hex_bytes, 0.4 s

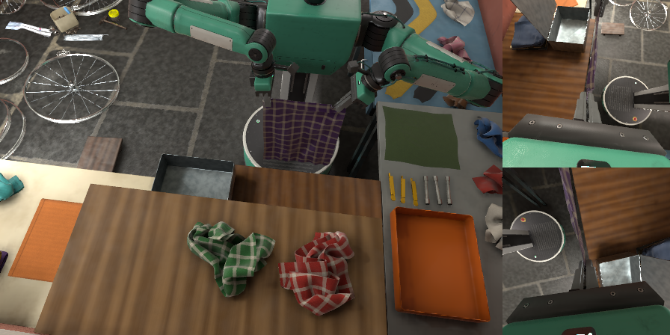R 46 902 717, 13 98 -15, -14 -13 -98, 2. L 269 893 689, -55 83 -5, 13 14 98, 2. Base. Camera 1277, -1 88 47, 100 1 0

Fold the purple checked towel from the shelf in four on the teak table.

7A6762A2D8817F3818FFF6DC8959A779B9317B8F90800800800
